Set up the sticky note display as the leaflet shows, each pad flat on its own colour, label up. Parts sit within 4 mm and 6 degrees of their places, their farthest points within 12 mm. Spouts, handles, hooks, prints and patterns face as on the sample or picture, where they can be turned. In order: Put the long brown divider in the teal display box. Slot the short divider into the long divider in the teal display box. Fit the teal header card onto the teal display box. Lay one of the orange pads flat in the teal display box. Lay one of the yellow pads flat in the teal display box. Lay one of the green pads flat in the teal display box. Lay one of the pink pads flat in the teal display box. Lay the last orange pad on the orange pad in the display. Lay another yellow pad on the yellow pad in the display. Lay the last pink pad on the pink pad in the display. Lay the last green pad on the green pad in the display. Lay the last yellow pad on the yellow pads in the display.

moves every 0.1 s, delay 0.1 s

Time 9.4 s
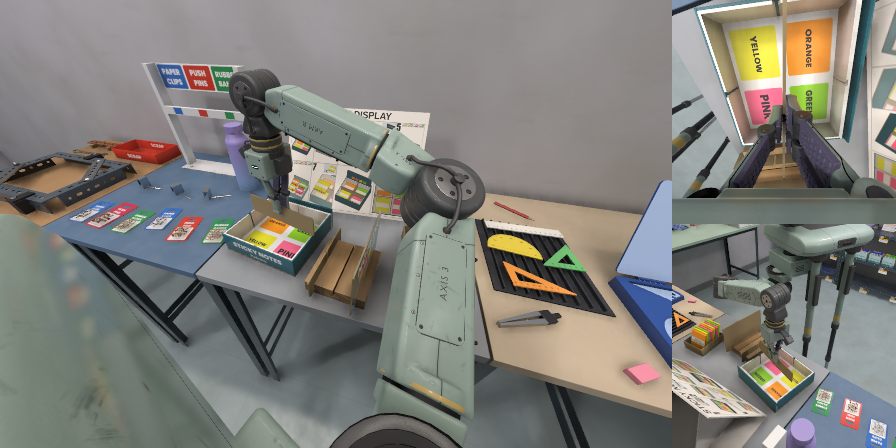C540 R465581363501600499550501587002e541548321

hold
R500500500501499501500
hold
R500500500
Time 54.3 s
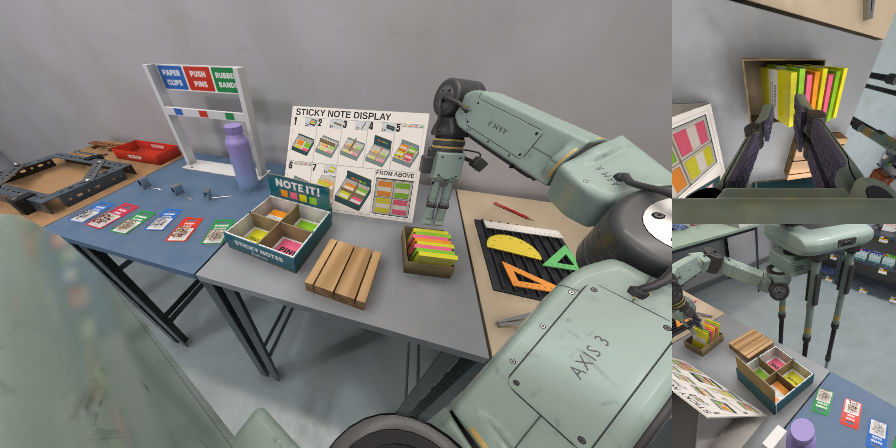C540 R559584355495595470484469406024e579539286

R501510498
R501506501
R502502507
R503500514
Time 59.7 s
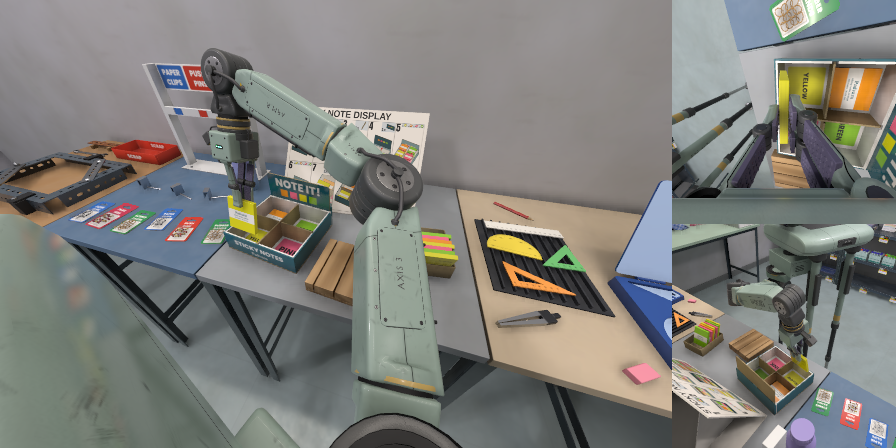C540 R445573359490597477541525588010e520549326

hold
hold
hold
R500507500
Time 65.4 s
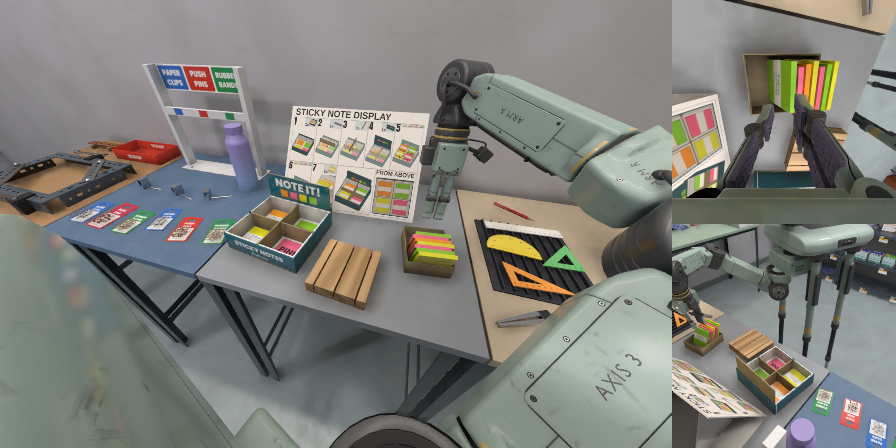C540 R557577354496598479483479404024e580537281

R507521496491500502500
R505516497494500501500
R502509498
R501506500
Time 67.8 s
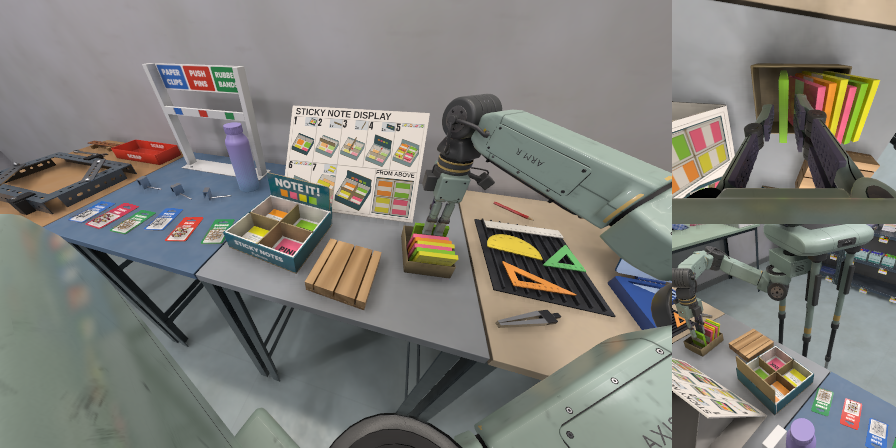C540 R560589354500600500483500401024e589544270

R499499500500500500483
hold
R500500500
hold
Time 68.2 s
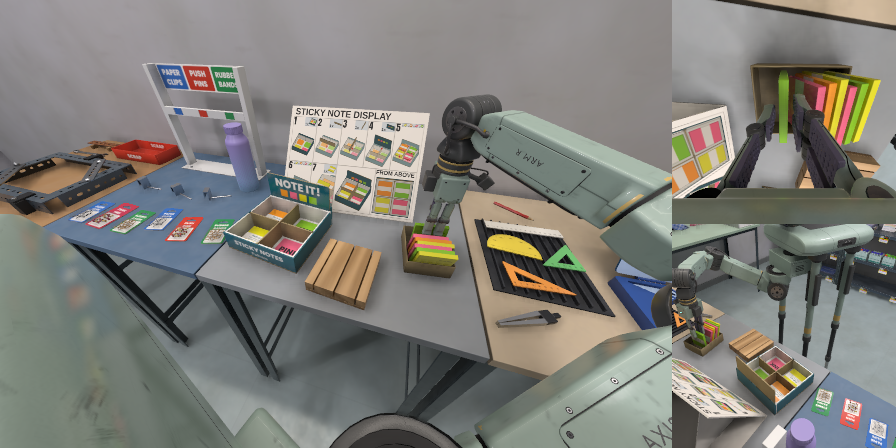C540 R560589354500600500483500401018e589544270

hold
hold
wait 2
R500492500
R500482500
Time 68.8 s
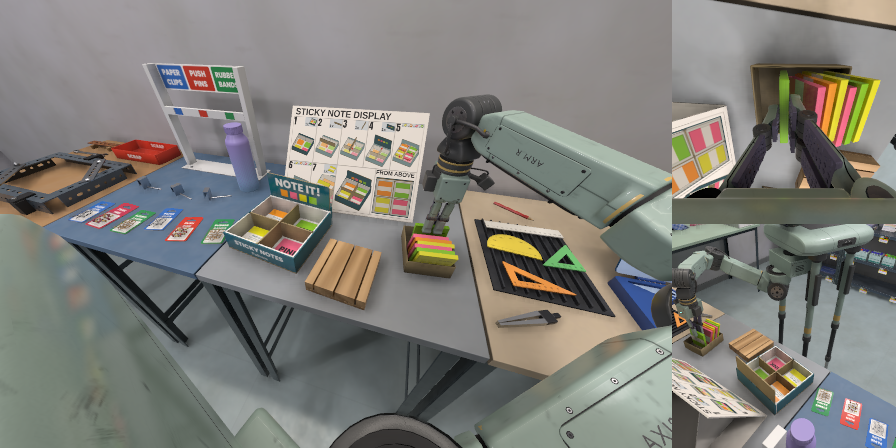C540 R560589354500600500483500401010e589544270

R500469500
R498460501500499500500
R490462502499490500500
R480473504498479501500
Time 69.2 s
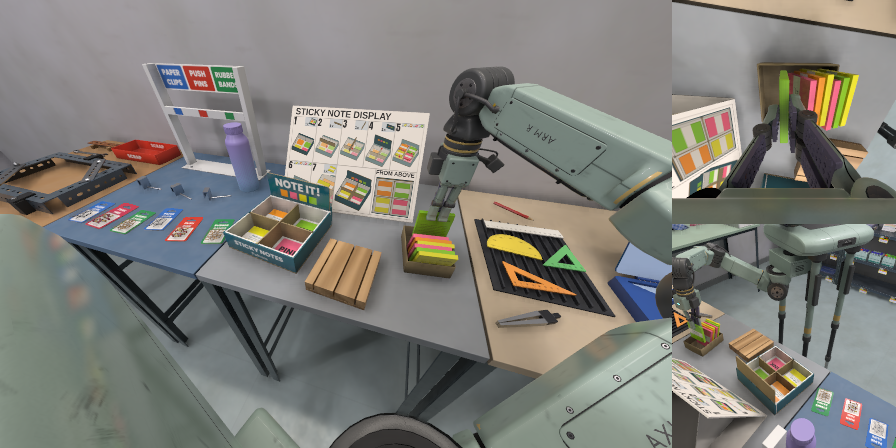C540 R560576354500600500483500401010e586538271

R467488507498467502500
R457498509497457503500
R453503509497453503500e489515535
R453503509498453504500
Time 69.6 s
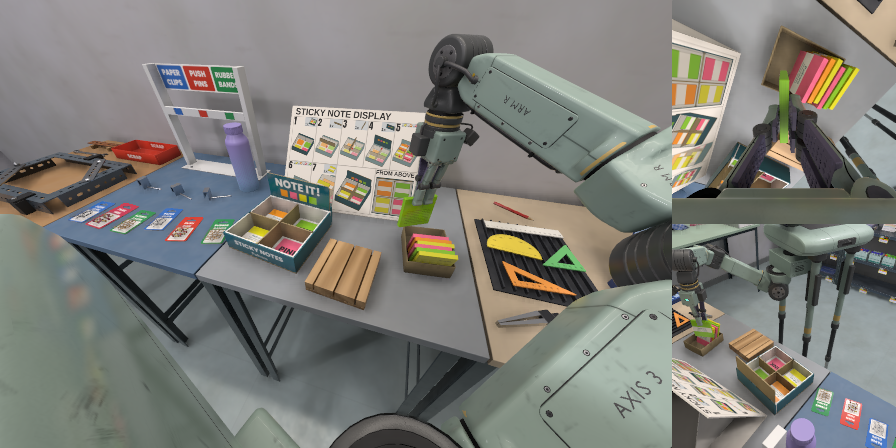C540 R546569357498600496531497405010e581538281

R453503509498452505500
R452502509498451506500
R452503509498452507500e476504530
R453503509499453507500e474502528
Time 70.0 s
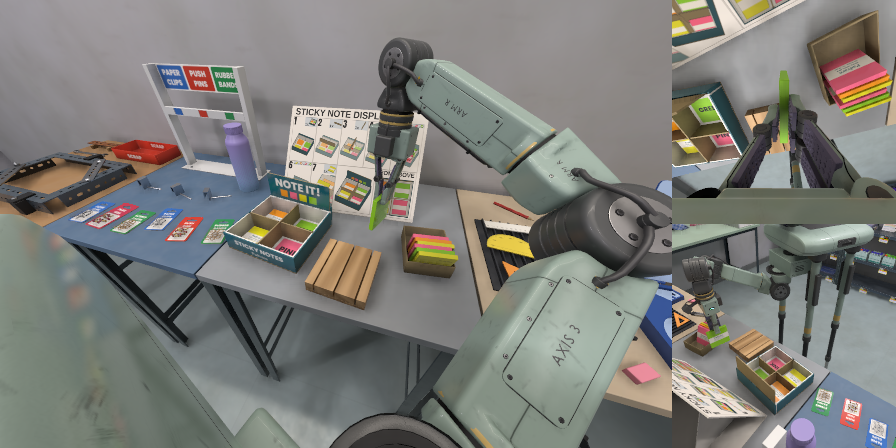C540 R526570361496599490586499450010e573544296

R453502509500453508500e473505528
R453502509500453509500e471501524
R453503509500452509500e468503525
R454503508500453510500e468504523
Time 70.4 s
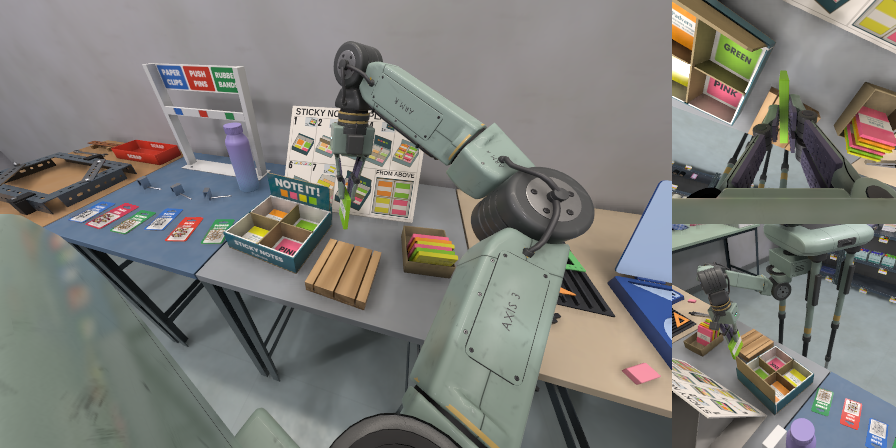C540 R504571365493599485597510520010e561544308

R454503509500455511500e466502521
R456502509501457510500
R465501506502465508500
R479501504501478506500e483502507
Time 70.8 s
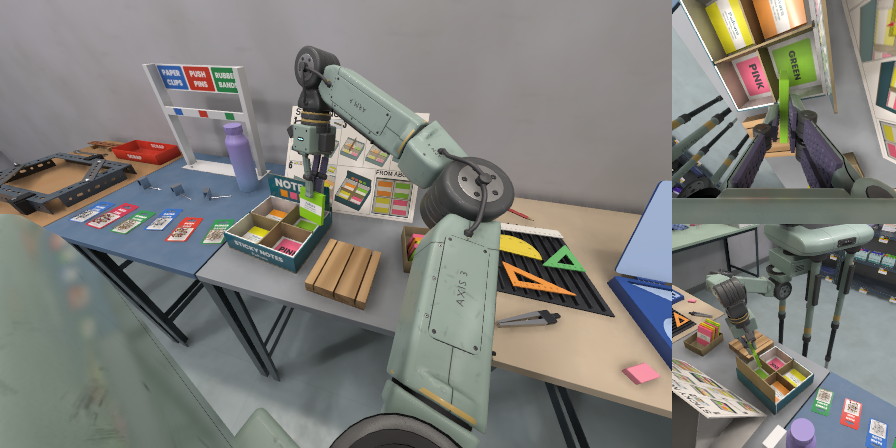C540 R484573369491597479559523577010e545547319

R491500502500489504500e492498502
R497500500
R500500500
R501500500501501500500
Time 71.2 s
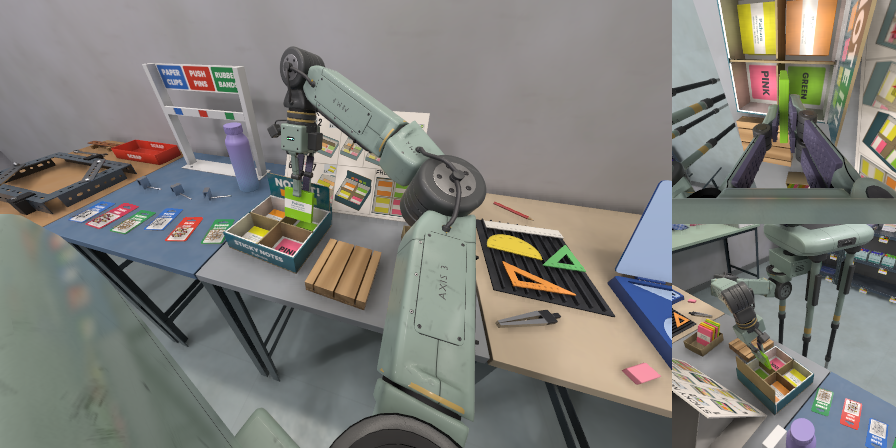C540 R478573370490597477540525588010e540547321

hold
hold
R499507499
R499516499
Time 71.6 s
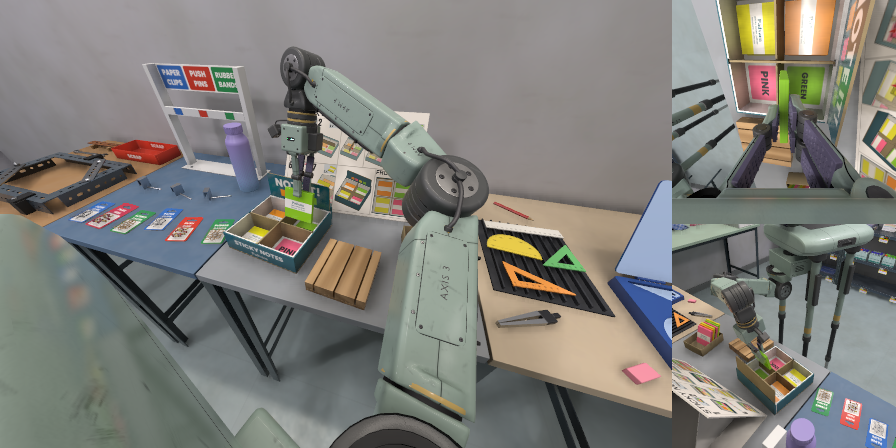C540 R479573370489597478541524588010e541547320

R499526498
R498533496
R498528496e510508499
R499519497500500500505e506498497
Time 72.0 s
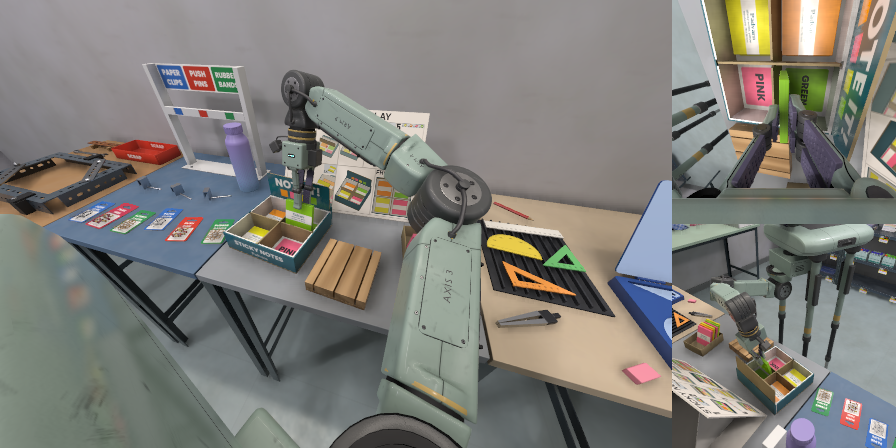C540 R478581369490597478541524588010e544552321

R500510498e503497498
Re501498499
hold
R500500501501500500507
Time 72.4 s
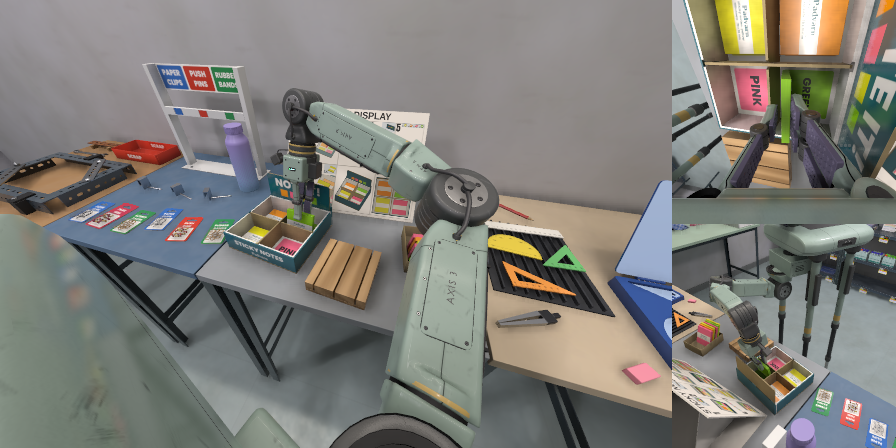C540 R478589368490597478541524588015e546551320

R501501502505500498500
R502503504510500495516
R502505505512500494500
R502507506512500494519
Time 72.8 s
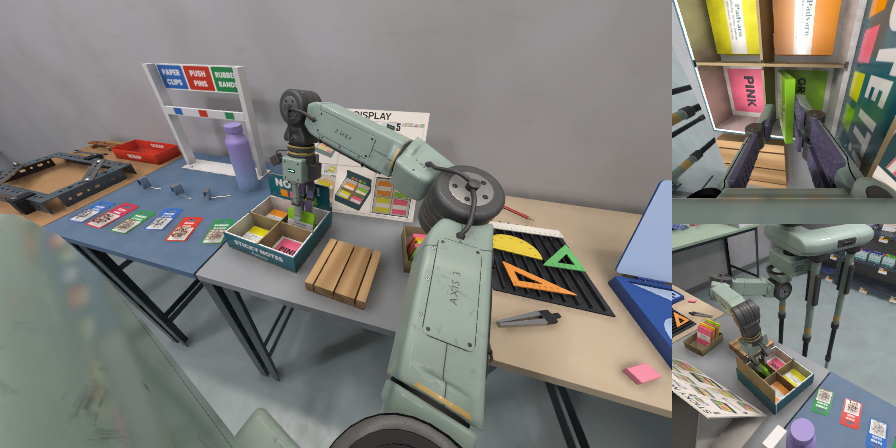C540 R478589369493599485542516589025e547549319

R503509505511500495500
R502509504509499497512
R502509504506500498500
R502510504503500498500
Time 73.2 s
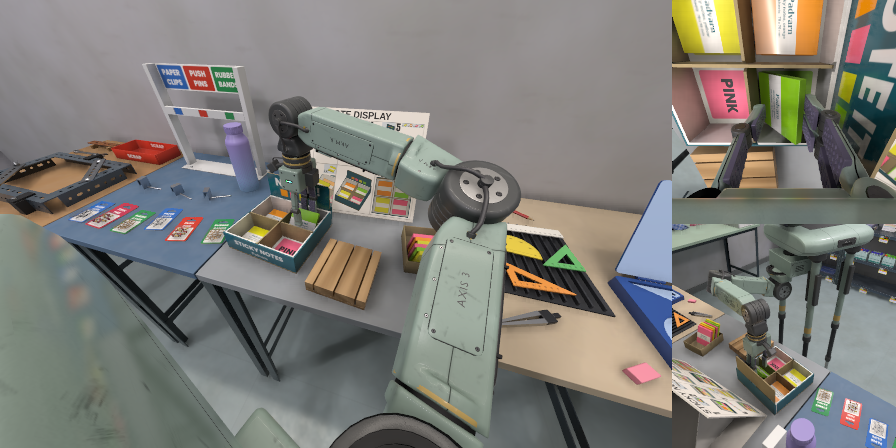C540 R479593371501600502542498591048e550547316

R501507503
hold
hold
hold
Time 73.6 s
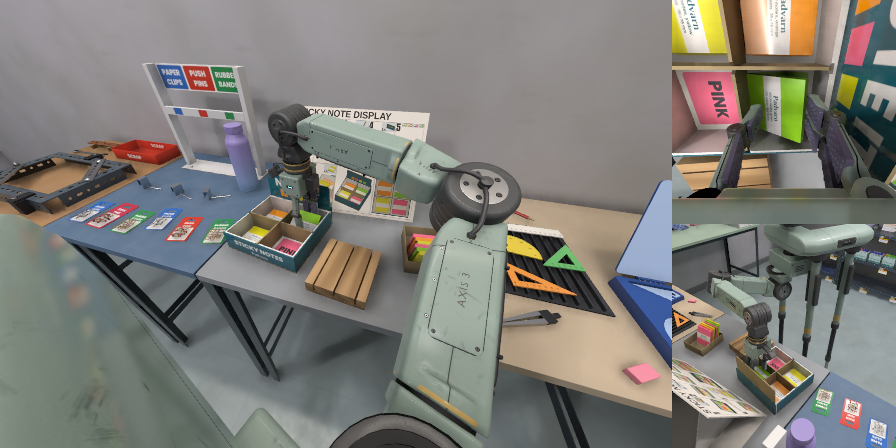C540 R480596372502600504542495591052e550548317

R500492500
R500483500500500500472
R500471499
R502462499500503500500
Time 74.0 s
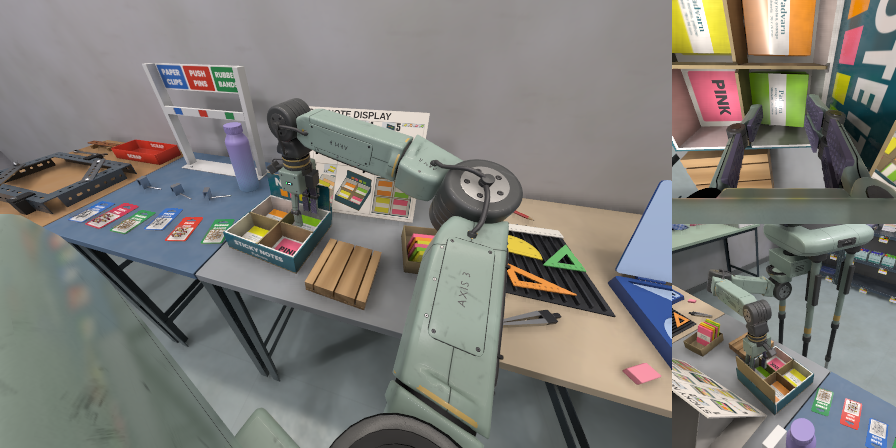C540 R480592372502600504542495591052e549546316

R509464495500511501500
R518473491499521501500
R529484486498533502500
R536493482497543502500e529498481
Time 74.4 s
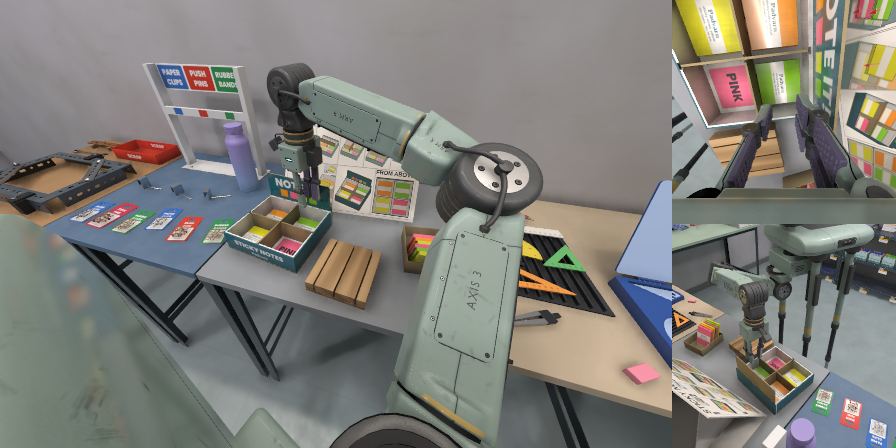C540 R484578370502600504557496582025e550539312

R540497479496547501500e531501480
R540498480496547500500e528495474
R541497481496548500500e528500476
R542497483496548499500e526502476
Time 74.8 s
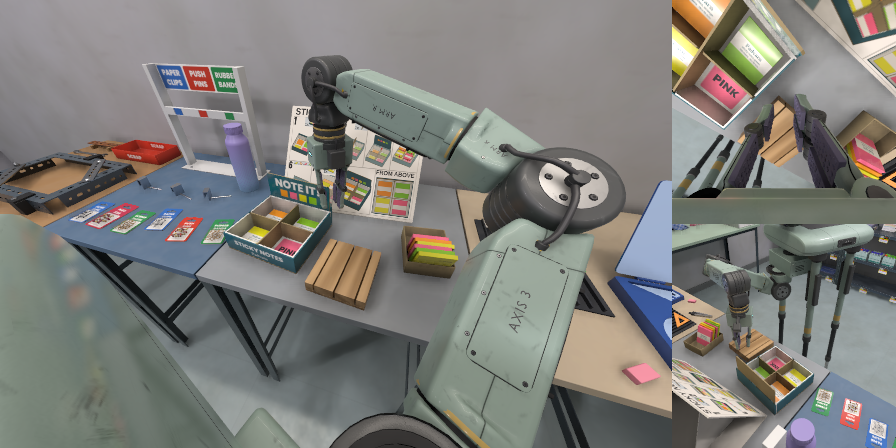C540 R500575362501600498596500528024e563537302

R543499487496548498500e521494473
R544500489496548497500e519497475
R546499490496548497500e518501478
R547499492495548497500e514497477
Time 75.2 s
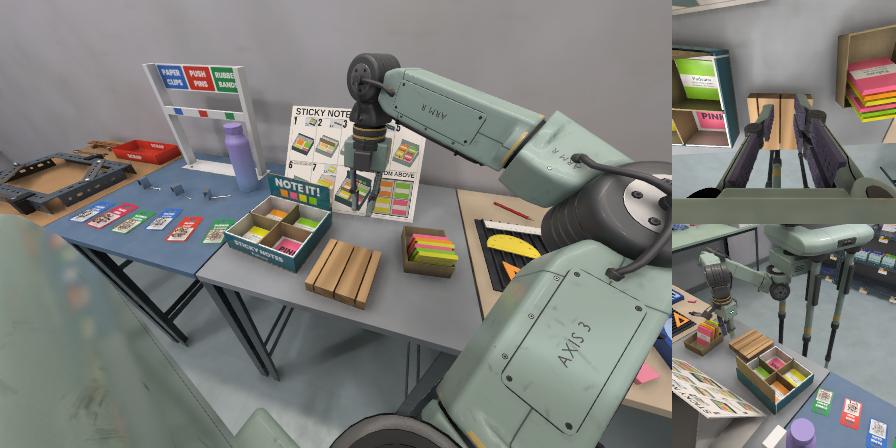C540 R519575355499600493590497456024e573536291

R547500495495548496500e510494479
R547500497495547495500e511502485
R547500497495546494500e508500487
R545501498496544494500e504494486
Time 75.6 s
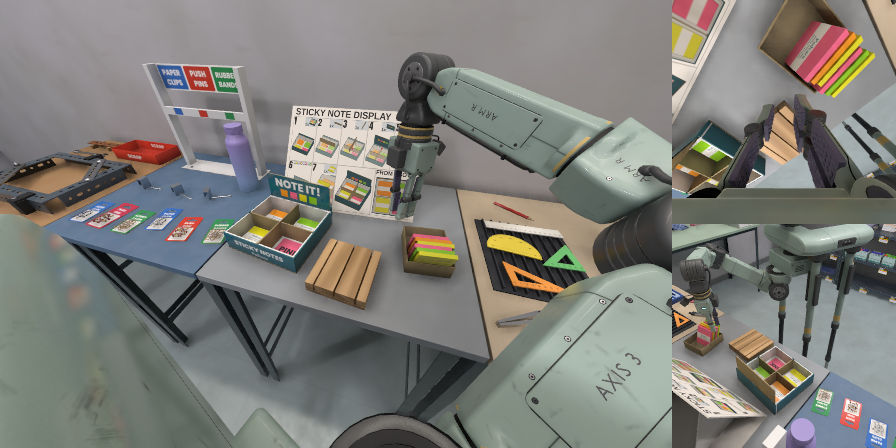C540 R540574353497599487537489408024e579536282

R534500498497533494500
R522500499497521496500
R511500500499511498500
R503500500500503499500
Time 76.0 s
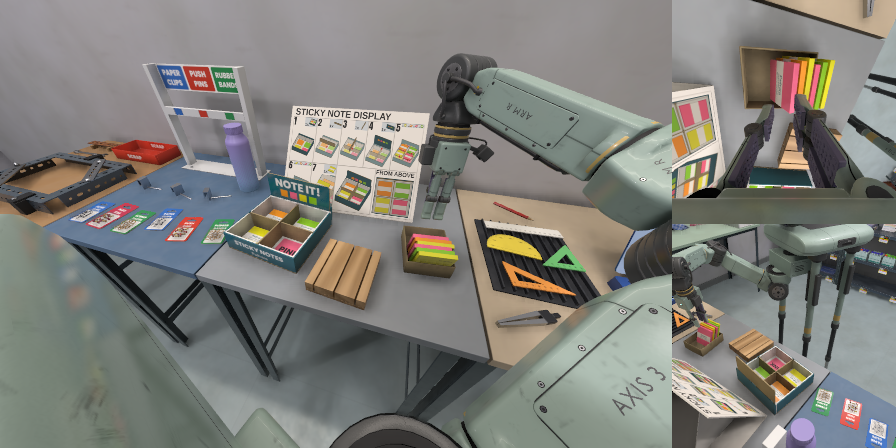C540 R555574352497599483489483402024e580534277

hold
hold
R500505499498500500500
R501512498495500501500
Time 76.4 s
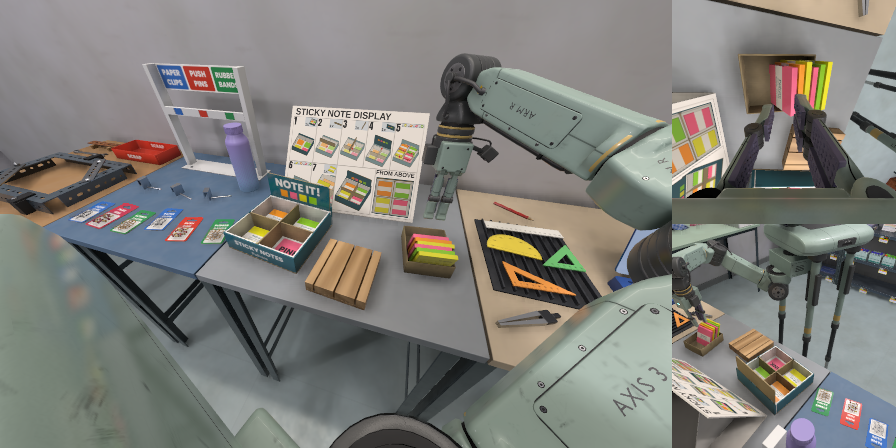C540 R556574352497598483483482403024e580533277

R501520497492499502500
R502526496490499502500
R502522496491500501500
R501515497493500501500
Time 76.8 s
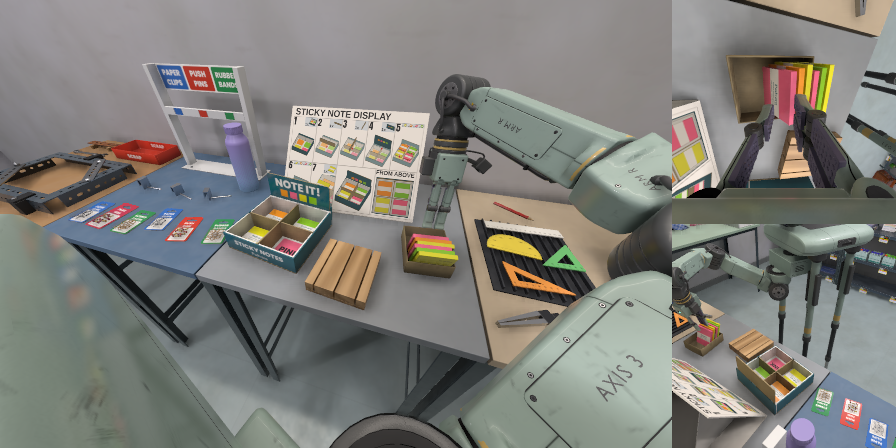C540 R557582350495596472484471406024e581537281

R500509498
R500507501
R501502507
R502499514
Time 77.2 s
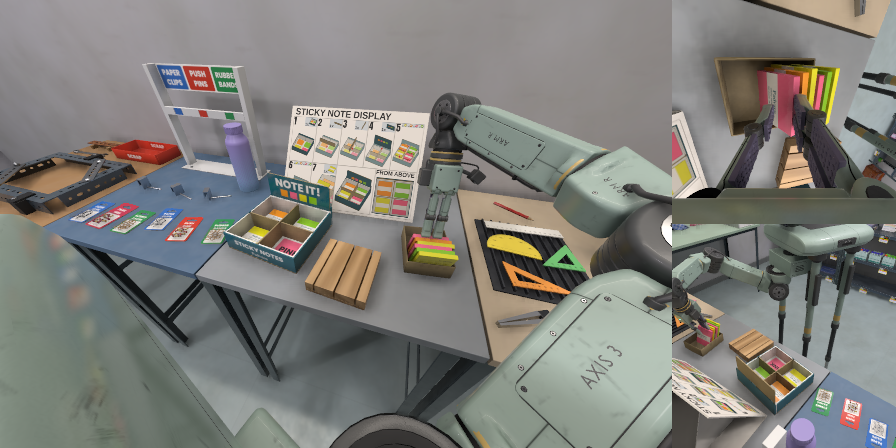C540 R557587350494594466484465408025e581540283

R503500517
R503501516502500500500
R502497510508500498500
R500492503515500497500
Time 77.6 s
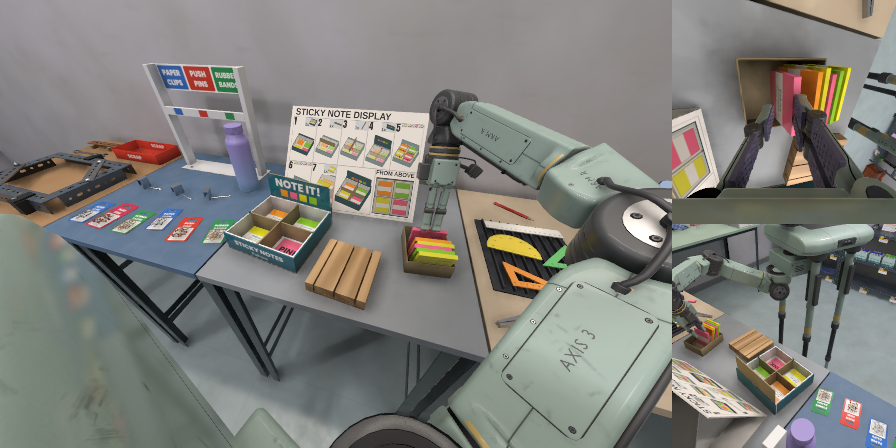C540 R558586356494594466484466407025e578541289

R499492495517500497500
R499495490515500498500e518499466
R498497489514500498500e520509470
R498498490513500498500e516507471
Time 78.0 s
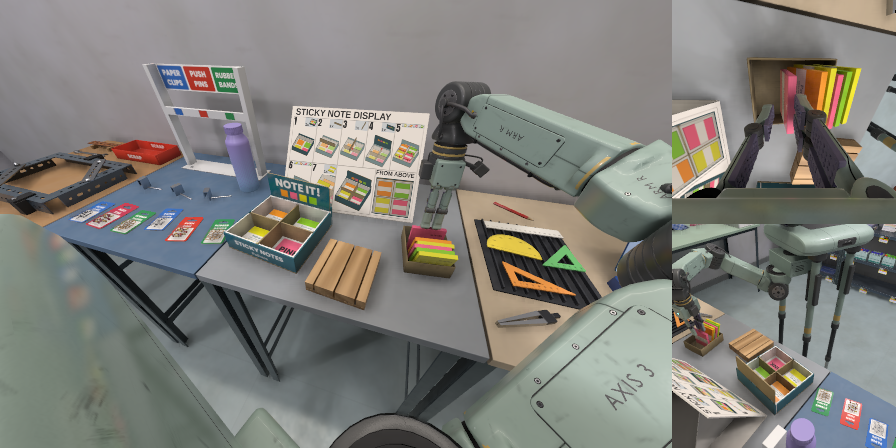C540 R558584355498599485483485403024e583538277

R499498493507500499500
hold
R500500501500500501500
hold
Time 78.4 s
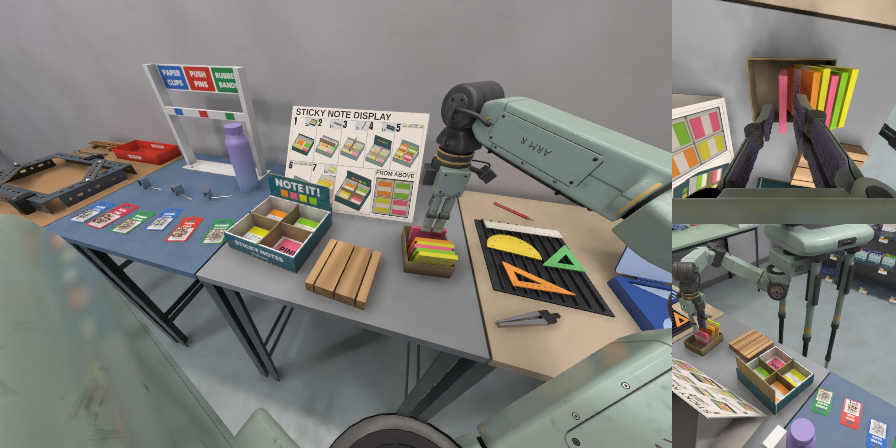C540 R558583352500600500483500401024e588540269

hold
R500511499
R501520499500501500483
R501514500
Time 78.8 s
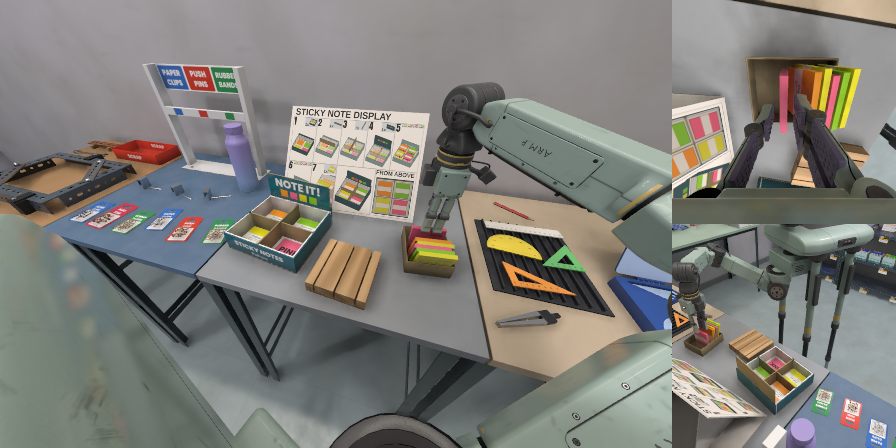C540 R558585352500600500483500401024e588541268

hold
hold
R500500500
hold
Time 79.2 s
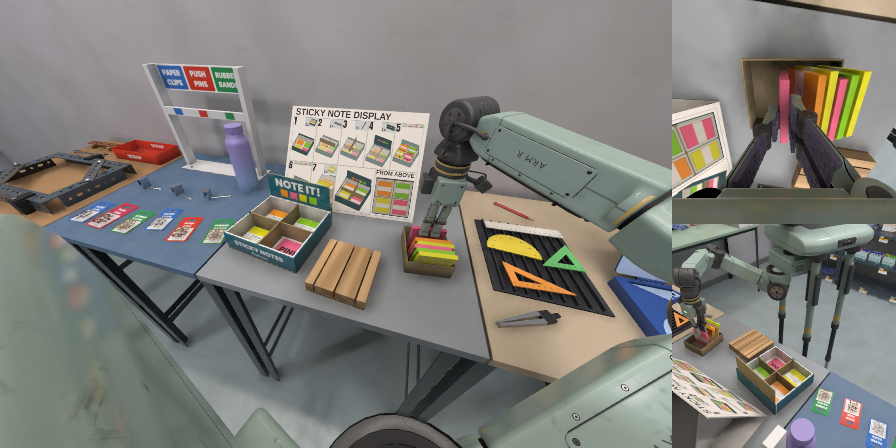C540 R558589352500600500482500402010e589542268

hold
hold
R500492500
R500482500
R500469500
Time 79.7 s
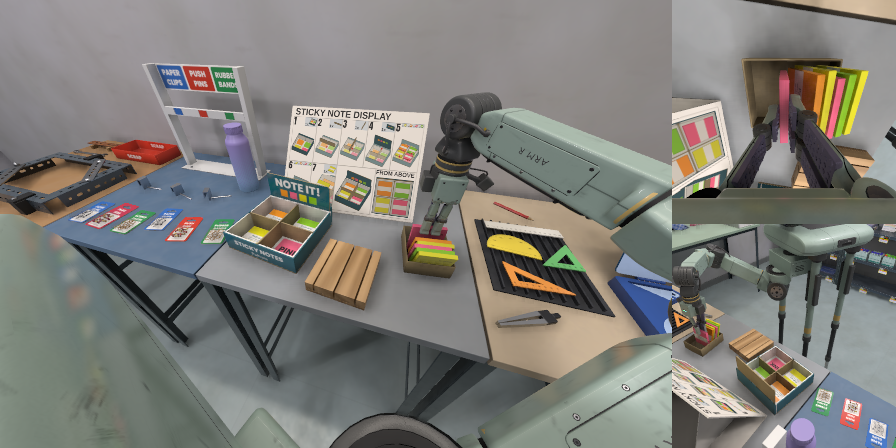C540 R558586352500600500482500402010e589541268

R498461500500498500500
R489464500499490500500
R478474499498480501500
R464488499497467502500
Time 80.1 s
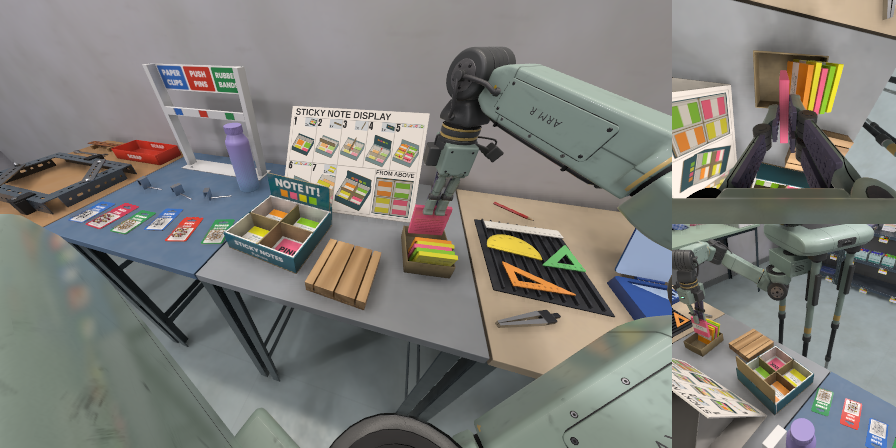C540 R555571352499600499493499400010e585535270

R453497499497456502500e494511528
R448502499497452503500
R449503498497453504500
R449503498498453506500
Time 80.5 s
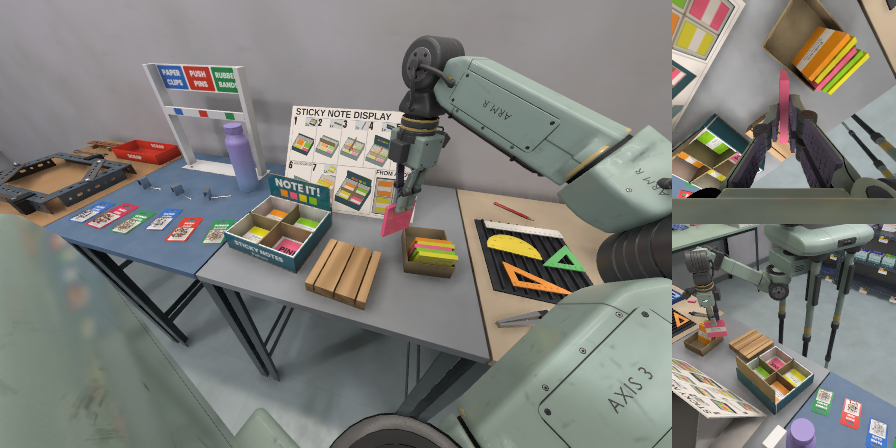C540 R534570351498600494555496417010e581538281

R449503498498453506500
R448503499499451507500
R448502499499452507500e477505530
R449502498499453508500e475504529
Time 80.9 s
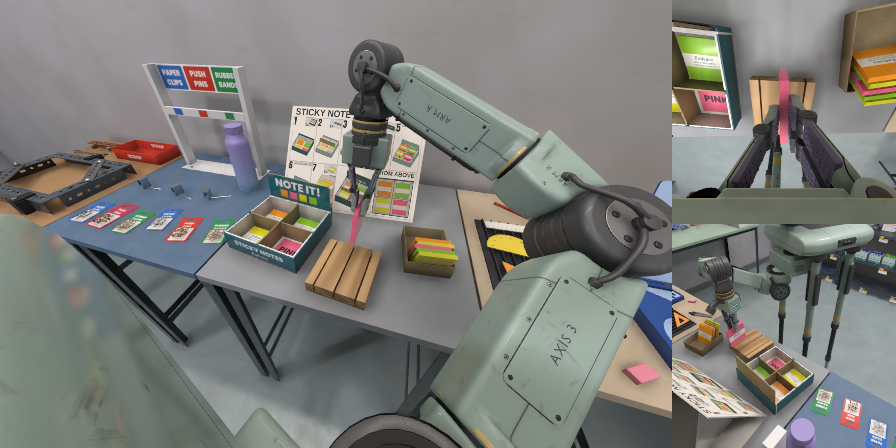C540 R511571350495599489597502476010e574544296

R449502498499453509500e473503527
R448503498499452510500e470504527
R449502498500454510500e468508528
R450502498501455510500e468504524
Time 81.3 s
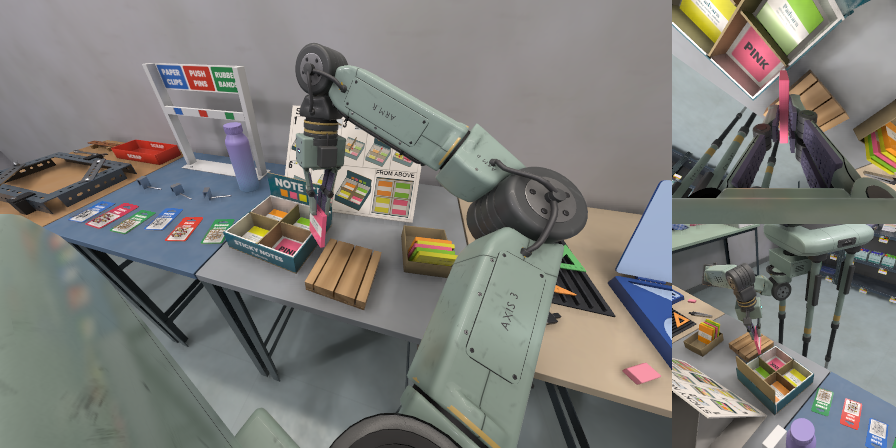C540 R489572349492598482588515545010e562545308

R452502499501456511500e468503521
R463502499501466509500
R476502499501478506500
R489501499500489503500
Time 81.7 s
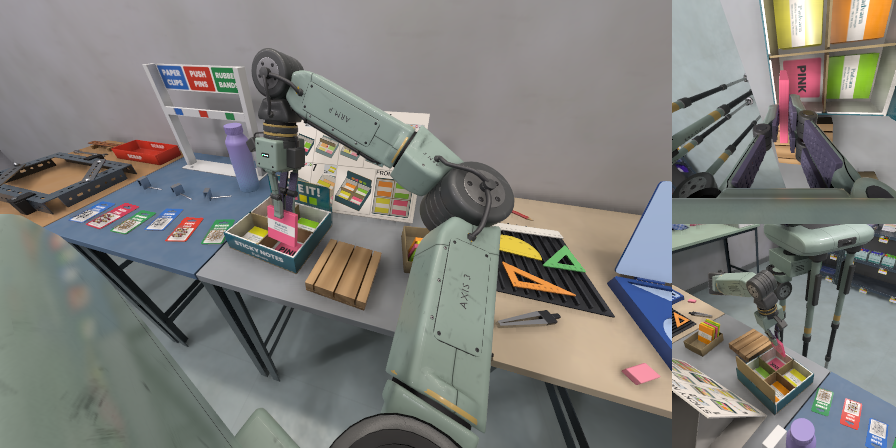C540 R470573349490597478546524586010e548548318

hold
hold
hold
hold
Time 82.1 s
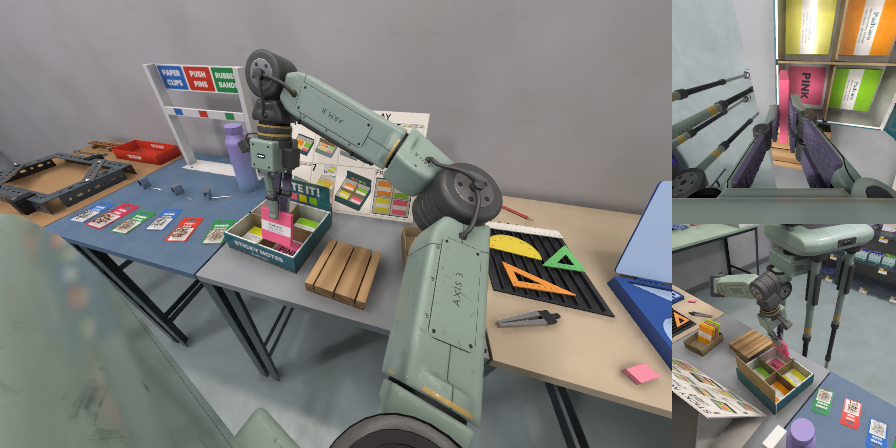C540 R469573349490597478541525588010e546549319

R499506500e504497496
R499515499e507495494
R499526497e509503497
R499532496
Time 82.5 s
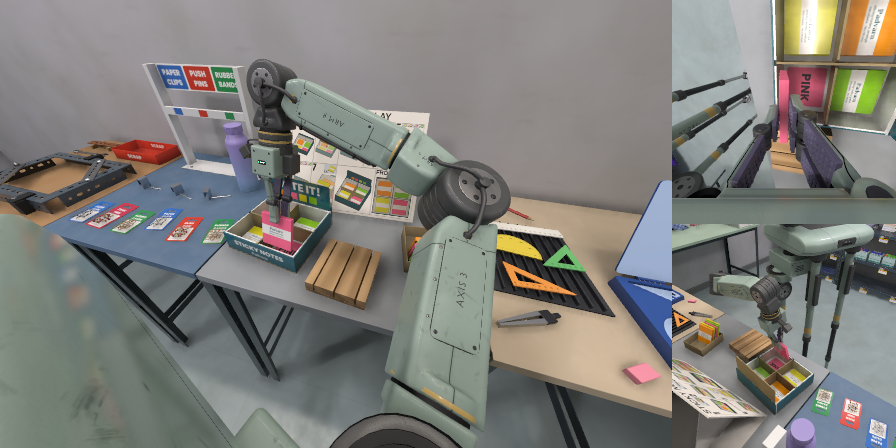C540 R468577348490597478541524588010e547548318

R499529497500500501500
R499521497500500501504
R499510498
hold
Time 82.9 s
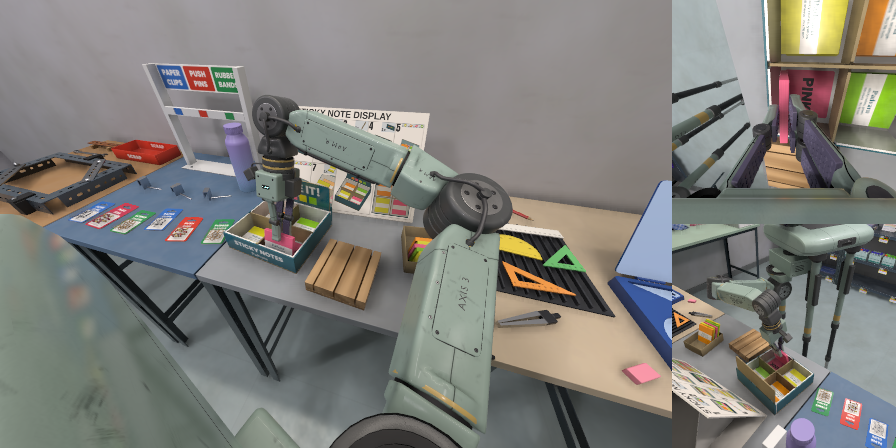C540 R468589347490597478541525588012e550553318

R500500500
R500500501501500499508
R501502503506500497500
R502504504510500496517
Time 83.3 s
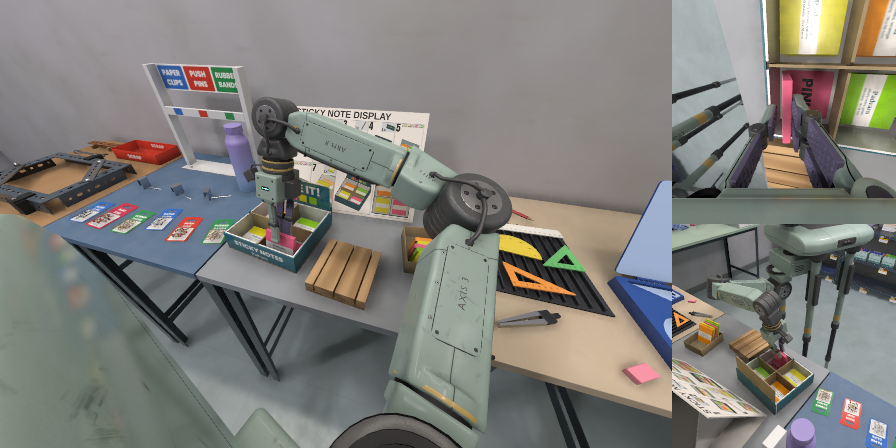C540 R468589347491597479541523588020e550553318

R503505505512500495500
R503506505512500494518
R502508505511500495500
R502509505509500496512
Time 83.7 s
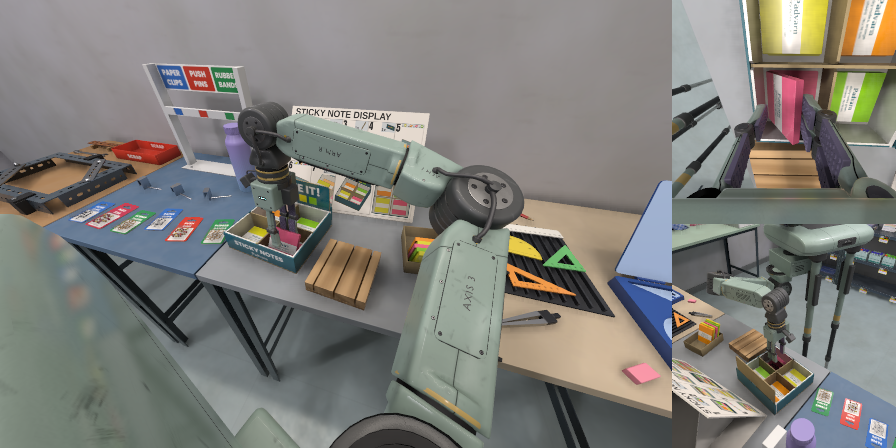C540 R469591349498600495542506591040e551549317

R502510504505500497500
R502510503503500499500
R501506502
hold
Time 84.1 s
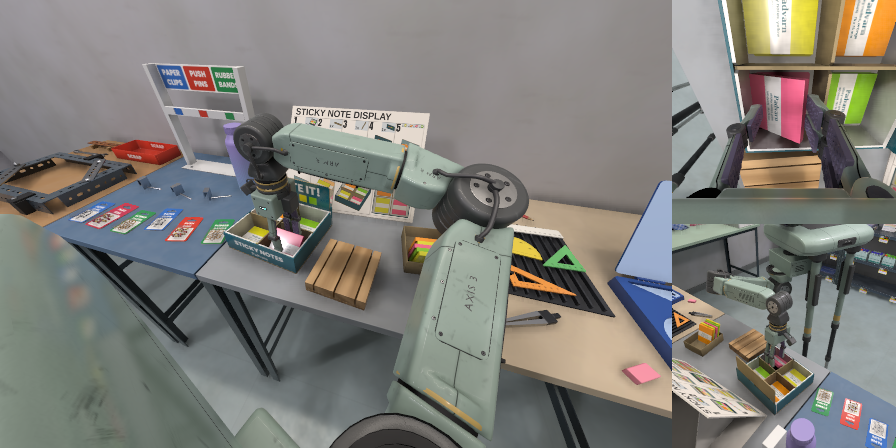C540 R470596351502600505542495591052e552548316

hold
R500493500
R502486500500502500472
R511480500499511500500
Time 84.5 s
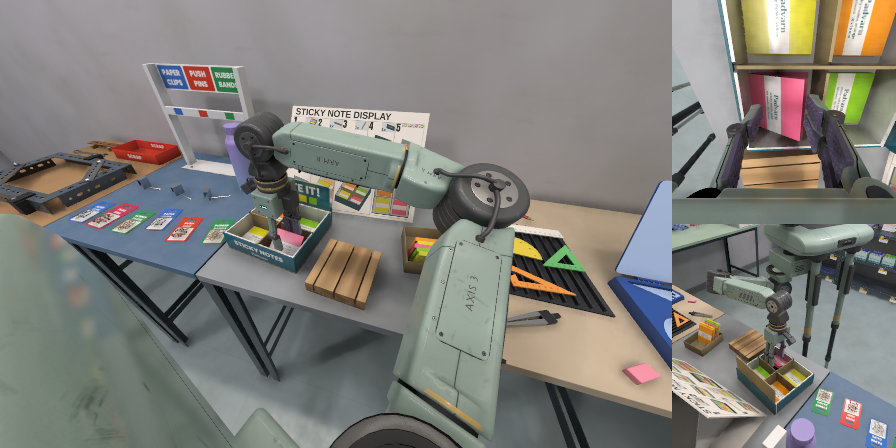C540 R470594351502600504542495590052e552548316

R523479500499523501500
R536484499498535502500
R544490499497543502500
R547492499497546501500e529497476
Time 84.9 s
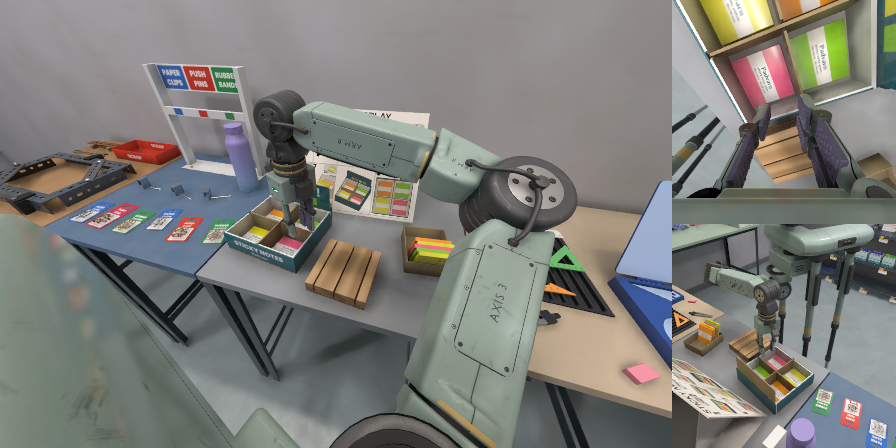C540 R482586351501600501576498565028e558542309

R548492499497547500500e527503478
R548493500496547499500e524497475
R549493500496548499500e520489471
R549492499496548498500e519494474
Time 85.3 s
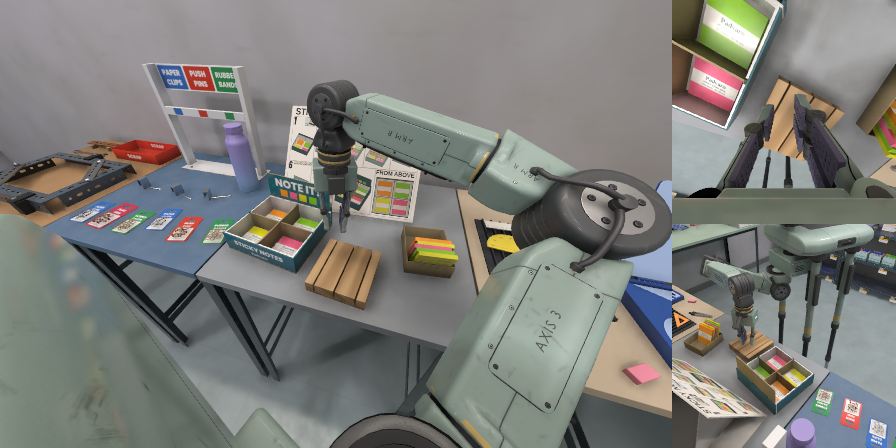C540 R503583350500600496600500500024e570541298

R548492498496547497500e517500478
R547492499496547497500e513495477
R549492499496548496500e509487474
R547492499496547495500e509496481
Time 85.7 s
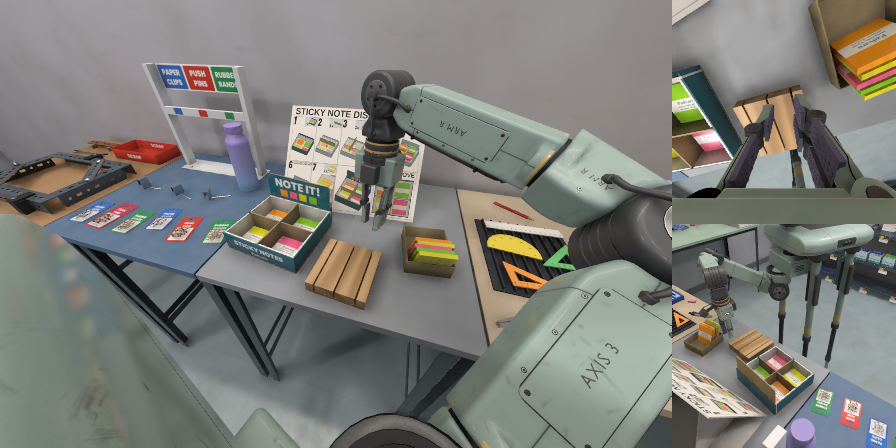C540 R525579350498600490574495433024e578539286

R547492500495546495500e508499485
R548493500495546494500e504492484
R544493499496543494500e500488485
R533494499497533495500e502496492
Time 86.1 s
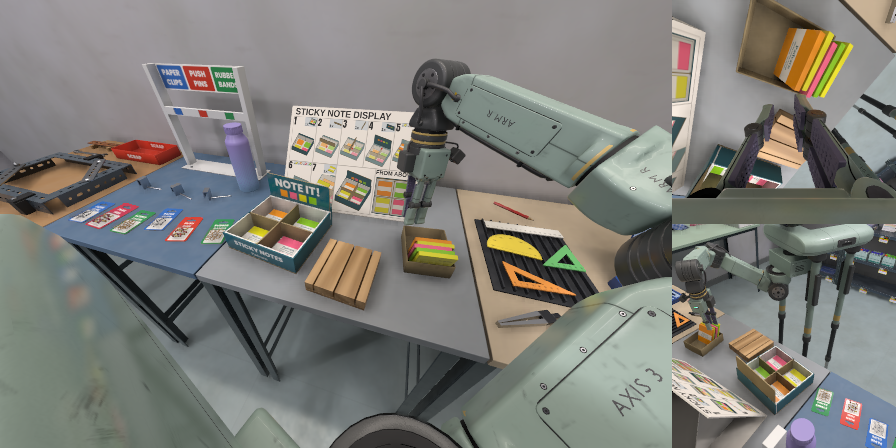C540 R546576349497599485512485402024e581536278

R523496499498522496500e504505499
R511499500499511497500e503505501
hold
hold
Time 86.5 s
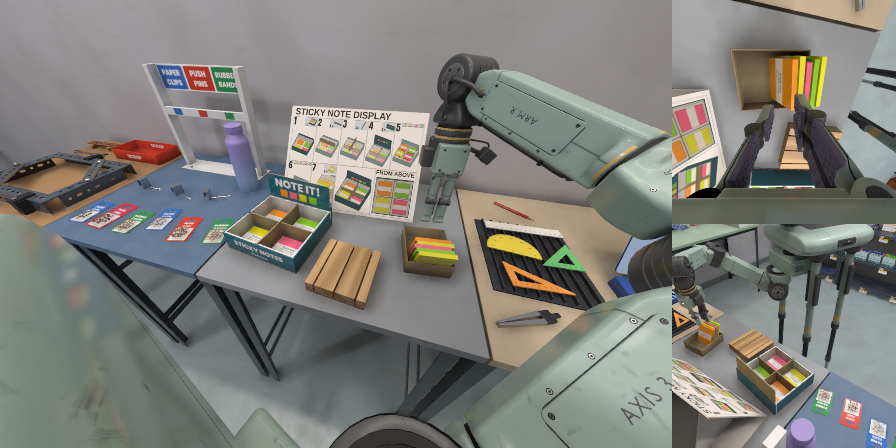C540 R554574349497599483483483403024e582536276

hold
R501505499497500501500
R503511497495500501500
R507520496492500501500
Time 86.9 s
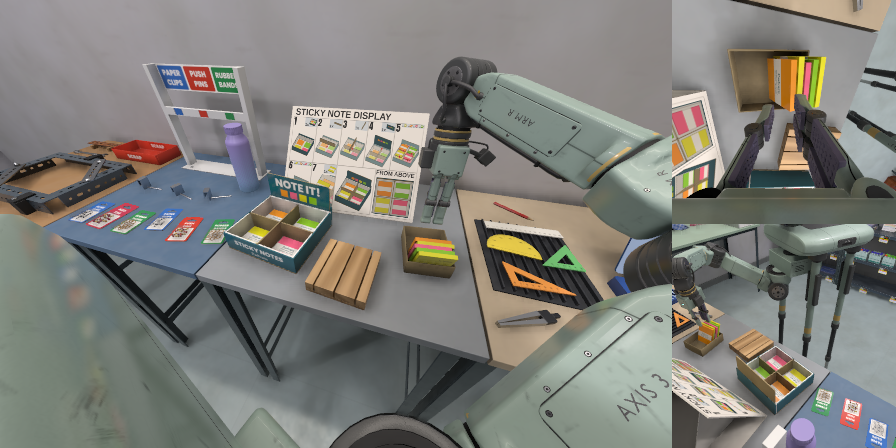C540 R554576349496598480483480404024e582537277

R509526495489500502500
R507522496491500502500
R505516497494499501500
R502509498
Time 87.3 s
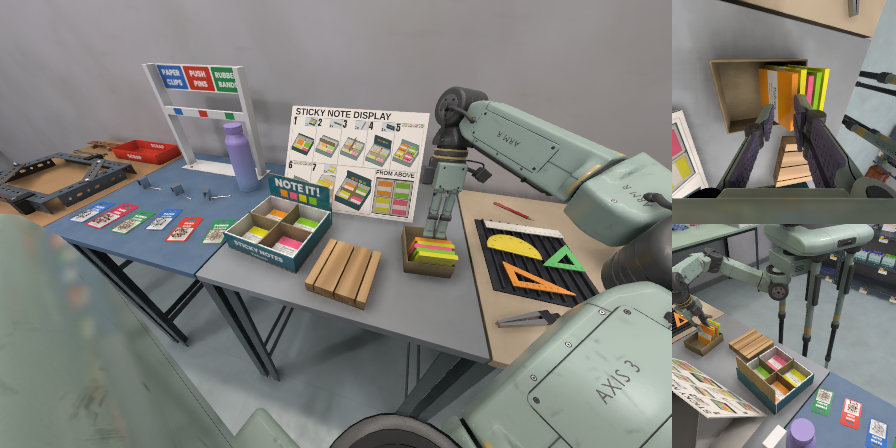C540 R557585347494594468484467407024e583542280

R501506500499500500500
R501502507
R502499513
R503500517
